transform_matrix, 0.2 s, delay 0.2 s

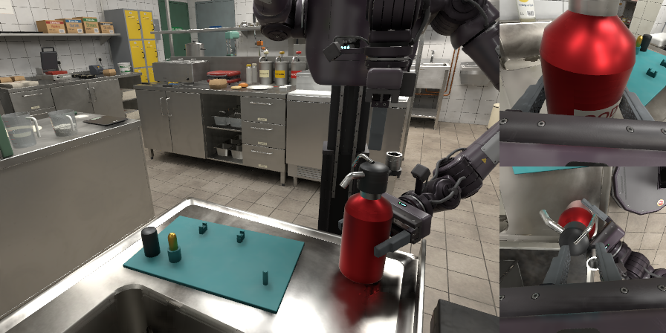R 490 18 1134, 1 -1 -100, -99 14 -1, 34. L 511 12 947, 63 -76 -17, -77 -64 0, 84. Base. Camera 1043 -62 1299, -89 -24 -38, -25 97 -3
right matrix: -0.136 -0.991 0.005 0.490 -0.991 0.136 -0.006 0.018 0.005 -0.006 -1.000 1.134; gripper: 0.034
left matrix: 0.111 -0.768 0.631 0.511 -0.129 -0.640 -0.757 0.012 0.985 0.002 -0.171 0.947; gripper: 0.084
base: 0.000 0.000 0.000

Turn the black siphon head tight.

right matrix: -0.136 -0.991 0.003 0.459 -0.991 0.136 -0.005 0.019 0.005 -0.004 -1.000 1.128; gripper: 0.001
left matrix: 0.112 -0.768 0.631 0.511 -0.132 -0.641 -0.756 0.012 0.985 0.001 -0.173 0.946; gripper: 0.060
